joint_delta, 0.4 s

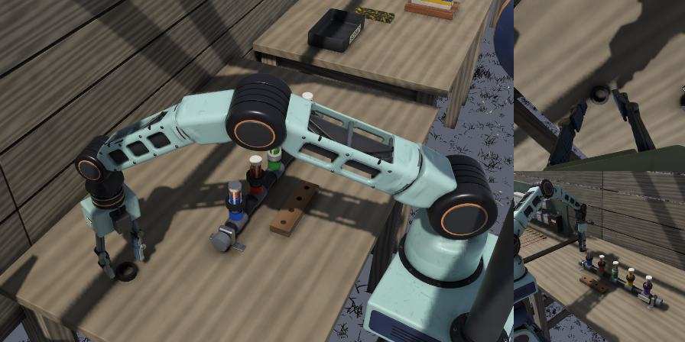R joints -30 59 -15 66 15 56 30, 618 233 48, 0 0 -100, -29 -96 0, 60. Torso joints 415. Base. Camera -74 765 1004, 41 -63 -65, -84 -54 -1

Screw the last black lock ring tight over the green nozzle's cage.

R503518503497502484499500 B500500500
